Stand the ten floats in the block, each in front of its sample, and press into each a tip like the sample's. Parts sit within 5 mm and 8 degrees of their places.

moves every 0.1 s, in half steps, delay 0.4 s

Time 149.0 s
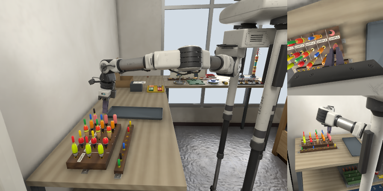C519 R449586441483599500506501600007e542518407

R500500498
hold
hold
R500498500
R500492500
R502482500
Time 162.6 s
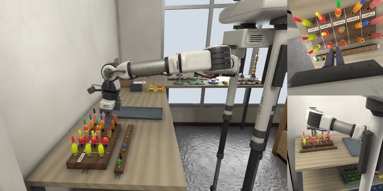C519 R461585400484599501506500600007e560518392

hold
R500502500
hold
hold
hold
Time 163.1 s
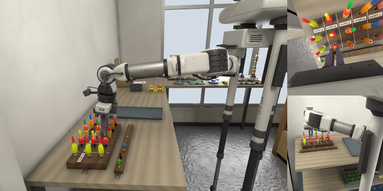C519 R459586396483599500506501600007e559519392

R500504500
R498510500
R498516500
R498516500
R500516500
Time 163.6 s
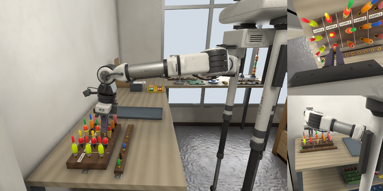C519 R459586396483599500506501600007e559520392

R500516500
R500522500
R500524500
R500520500
hold
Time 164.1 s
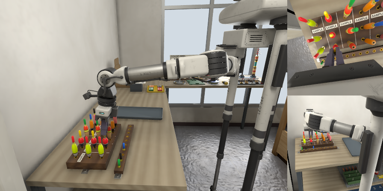C519 R459589396484599500506501600007e558521392

hold
R502510500500500498510
R502502500500500498513
R500500500
hold
